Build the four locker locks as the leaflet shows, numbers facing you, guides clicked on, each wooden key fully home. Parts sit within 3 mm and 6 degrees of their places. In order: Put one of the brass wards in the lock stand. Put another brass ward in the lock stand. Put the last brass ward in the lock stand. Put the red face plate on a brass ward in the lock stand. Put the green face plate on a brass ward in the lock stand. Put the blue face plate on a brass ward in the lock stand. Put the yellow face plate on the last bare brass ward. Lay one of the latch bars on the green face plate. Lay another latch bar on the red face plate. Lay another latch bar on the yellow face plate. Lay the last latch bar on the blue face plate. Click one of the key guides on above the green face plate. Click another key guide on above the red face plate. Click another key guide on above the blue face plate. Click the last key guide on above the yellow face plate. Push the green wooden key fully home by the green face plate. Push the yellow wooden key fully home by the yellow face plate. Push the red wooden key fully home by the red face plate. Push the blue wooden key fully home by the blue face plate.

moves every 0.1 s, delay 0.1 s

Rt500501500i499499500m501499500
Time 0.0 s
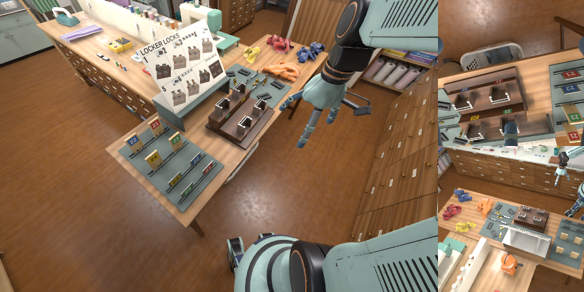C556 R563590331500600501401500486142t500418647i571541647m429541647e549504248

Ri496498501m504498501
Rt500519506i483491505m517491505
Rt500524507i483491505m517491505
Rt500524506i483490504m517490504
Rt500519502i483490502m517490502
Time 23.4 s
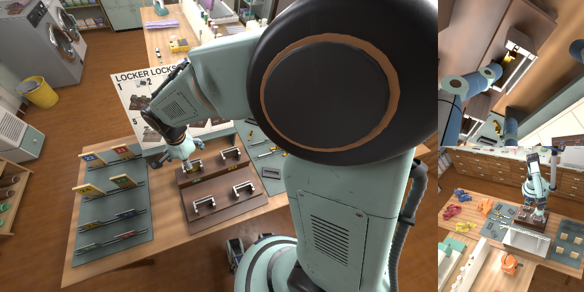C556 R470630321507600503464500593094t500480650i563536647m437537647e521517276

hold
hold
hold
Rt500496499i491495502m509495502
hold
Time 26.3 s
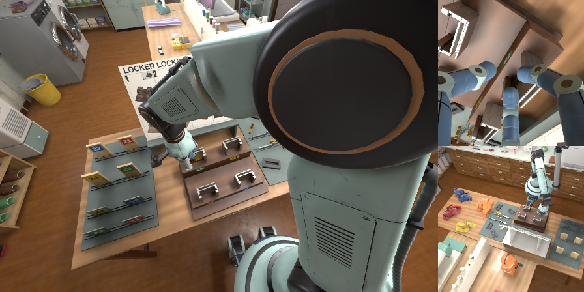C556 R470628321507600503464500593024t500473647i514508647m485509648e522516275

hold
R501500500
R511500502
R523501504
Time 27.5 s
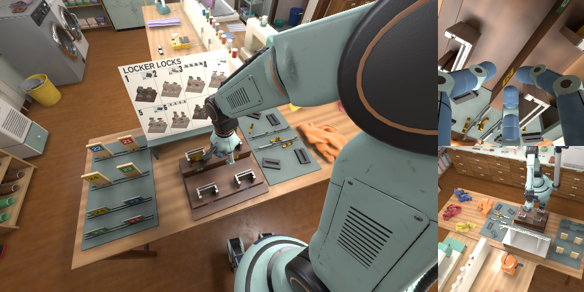C556 R507634329504600502460500592022t500473647i513508647m487508647e537511274

R547512517500499500500
R546512518500498500500
R546514520
R545514522500499500500
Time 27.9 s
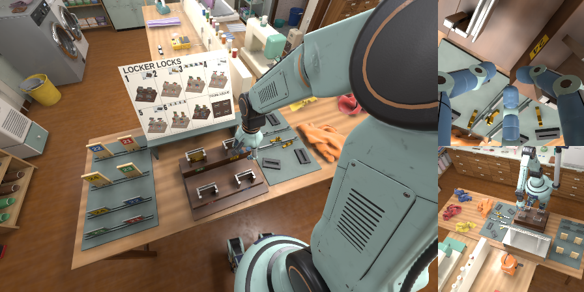C556 R528639337503600502458500591022t500473647i513508647m487508647e543513279

R544514522500499500500
R545515523500499500500
R543515523500499500500
R544515524500498500500
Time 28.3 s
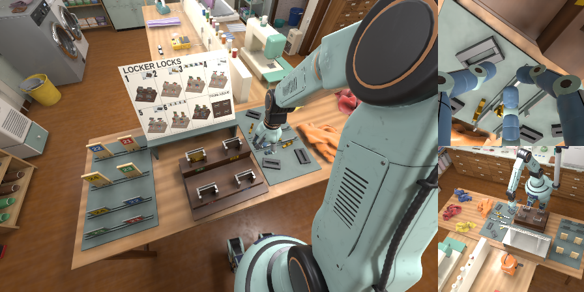C556 R548645347502600501457500590022t500473647i513508647m487508647e549518289

R543516525
R541516526500499500500
R541516527500499501500
R540516527
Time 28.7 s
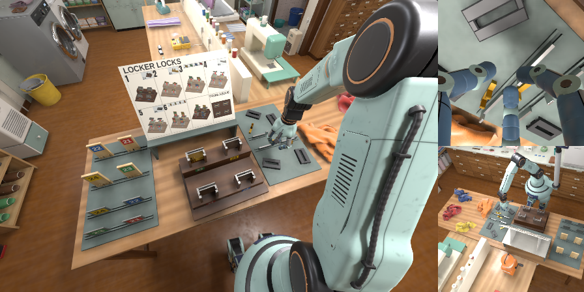C556 R567652358501600500455500589022t500473647i513508647m487508647e557526300

R533514523501499500500
R525511518
R514506510
R504502503
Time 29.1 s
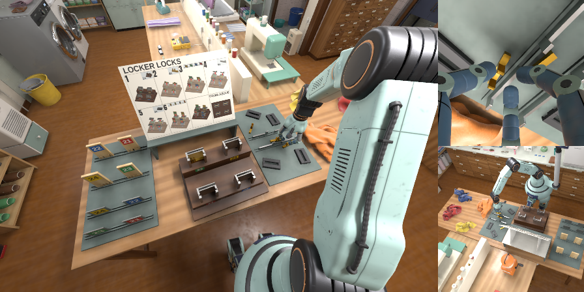C556 R582658368500600500454500589022t500473647i513508647m487508647e565535308

hold
R499500500500499500500
hold
hold
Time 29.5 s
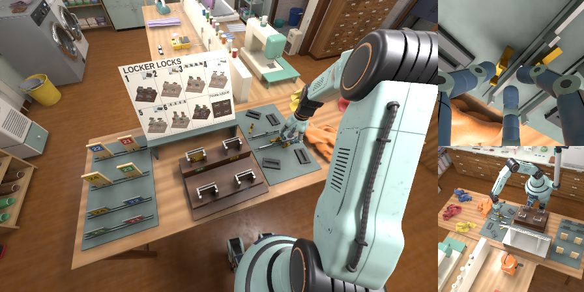C556 R583659369500600500453500588022t500473647i513508647m487508647e566536309

R502508501500501500500
R503516502
R503520501500501500500
R503517500
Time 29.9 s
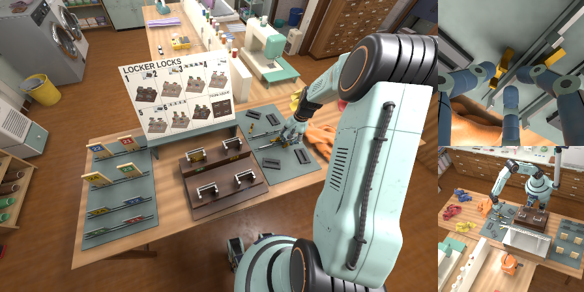C556 R584662369500600500454500589022t500473647i513508647m487508647e567538310

R502511499
hold
hold
hold
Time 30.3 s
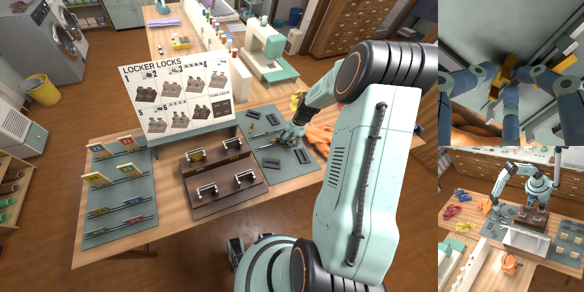C556 R585667369500600500454500589022t500473647i513508647m487508647e567541312

Rt500505501i495497499m505497499
hold
Rt500505501i495497499m505497499
Rt500505500i495497498m505497498
Rt500506500i495497498m505497498
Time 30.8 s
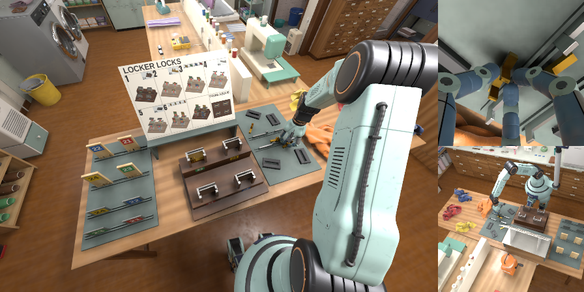C556 R585667369500600500454500589012t500478648i509505646m491505646e567541312

Rt500507500
Rt500507500i495497498m505498499
Rt500508499i494497498
Rt500510497i494496497m506497498
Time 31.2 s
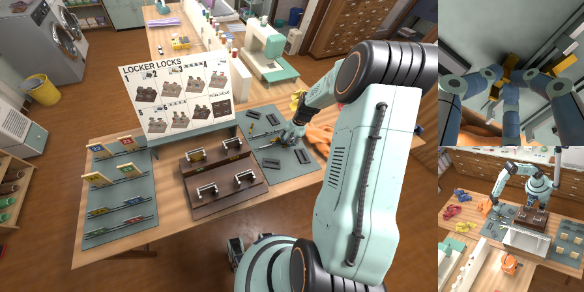C556 R585667369500600500454500589006t500482649i506504645m494504645e567541312

Ri493494496m507495496
Ri494493495m507493495
Ri494492495m506493495
R500499501
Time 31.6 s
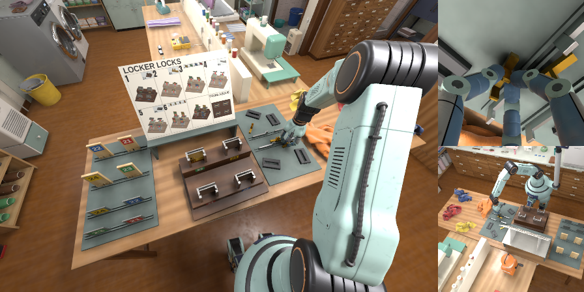C556 R585667369500600500454500589005t500483650i506504646m495504646e567541312

R499490500
R497480497500500499500
R487472489501501498500
R476468480501502497500
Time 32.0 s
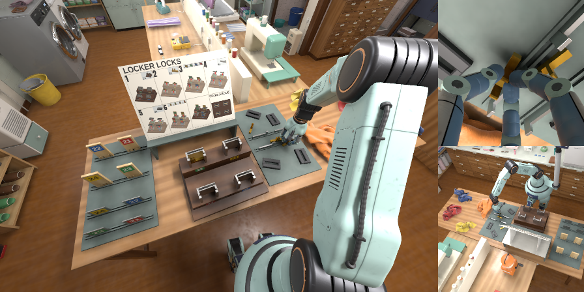C556 R584663369501600500454500589004t500483650i506503645m495503645e566538310

R468469473501503496500
R464473469501503495500
R462477467501502495500
R461479466501502495500
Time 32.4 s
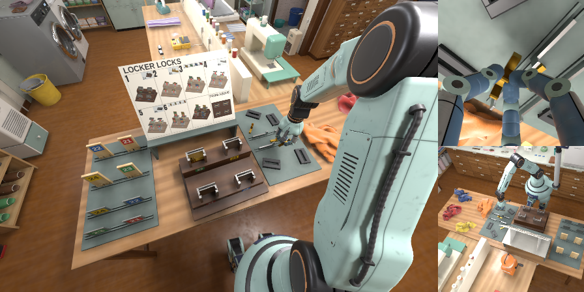C556 R571650358507600503458500591004t500482650i506503645m495503645e557524297

R461482466501503496500
R460484466501503496500
R460487466500503495500
R459488465500503495500
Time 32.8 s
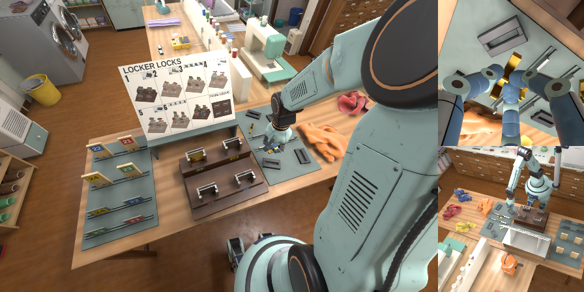C556 R554641343514599506461500592004t500482650i506503645m495503645e548514282

R458490465501503496500
R459493465501503496500
R459498465501503496500
R460502467501502496500
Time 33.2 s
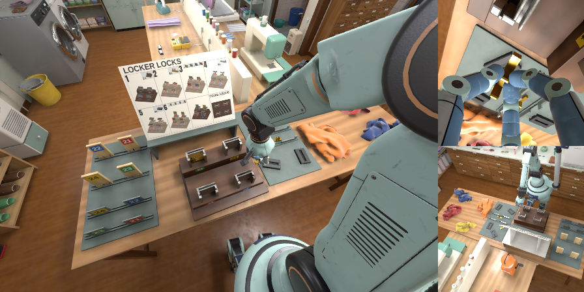C556 R536637327522597507466501594004t500482650i506503645m495503645e543509271

R467507472500502496500
R478511481500502498500
R489508491
hold
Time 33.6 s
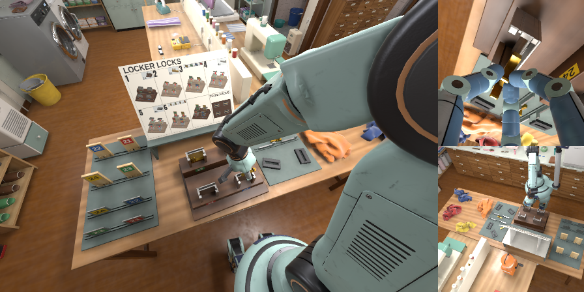C556 R522640315527596508469501595004t500482650i506503645m495503645e537510270

hold
R501503500497502502500
R501506501496504504500
R500508502498503504500
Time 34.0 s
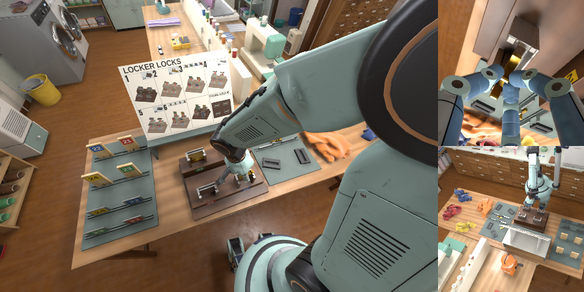C556 R521641315526596506470502595004t500482650i506503645m495503645e537510270

R499508501
R499505499
R498503498499500501500
R500503499497499506500
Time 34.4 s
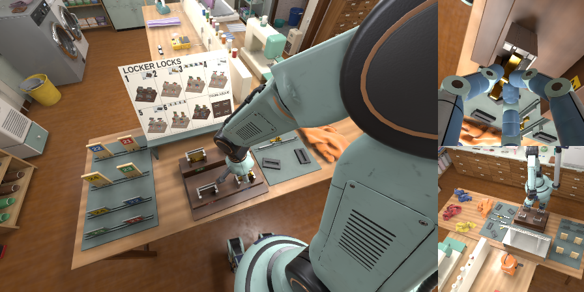C556 R521644315523597504472503596004t500482650i506503645m495503645e536511273

R503504502496498511500
R504506502497498510500
R503508503498499506500
R499506506
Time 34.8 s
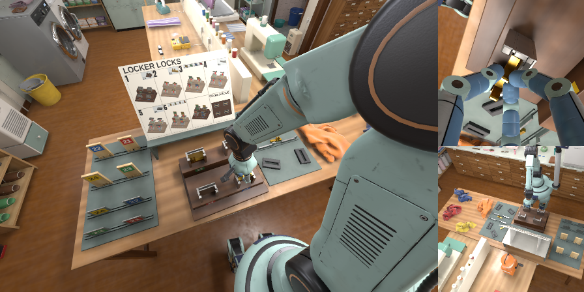C556 R522646315511599499470504595004t500482650i506503645m495503645e538511274

R497502509
R498500506
hold
hold
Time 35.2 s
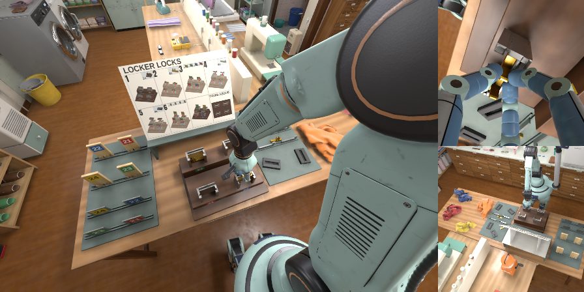C556 R521648317509600498470505595005t500481650i506502645m495502645e538512277

Rt500501500i504502500m496502500
R499500503t500501500
Rt500501500i508505504m492505504
Ri508505504m492505504
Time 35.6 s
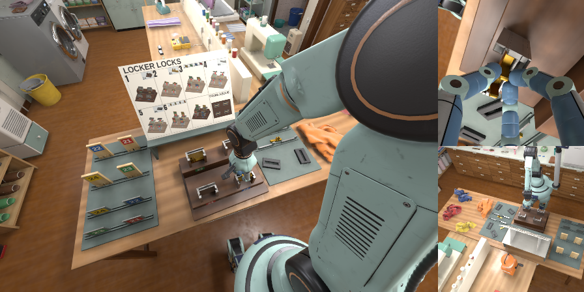C556 R521648318509600498470505595010t500479651i509503645m492503645e538512277

Rt500502499i508505503m492505503
Ri508505503m492505503
Ri509505503m491505503
Rm491505503
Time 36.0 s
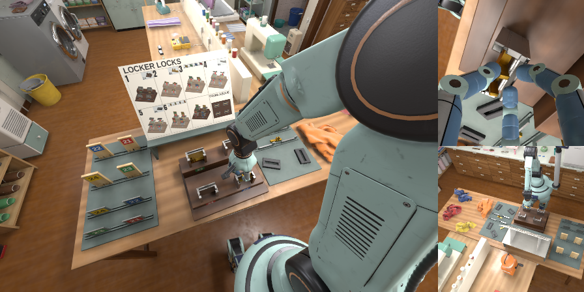C556 R521647318509600498470504595022t500478651i515507648m483509649e538512277

Ri509505503m491505502
Rm492504502
Ri509505503m493504501
Rm494504500
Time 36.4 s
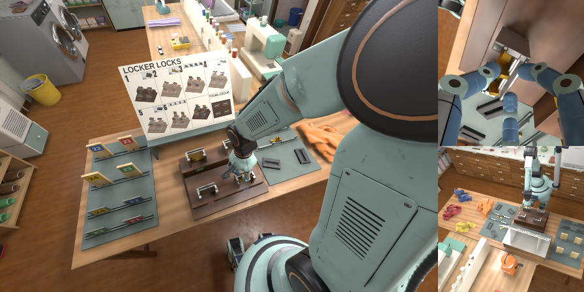C556 R521647318509600499470504595031t500478651i517508649m473515652e538512276

Rm494503500
Rm494503500
Rm494504500
Rm494504500
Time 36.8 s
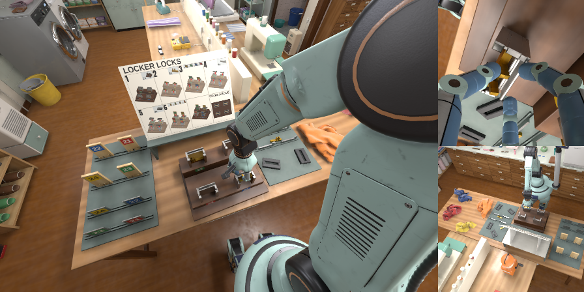C556 R521647318509600499470504595037t500479651i517508649m466519653e538512276

Rm494504500
Rm494503499
Rm495503499
Ri508505503m495503499
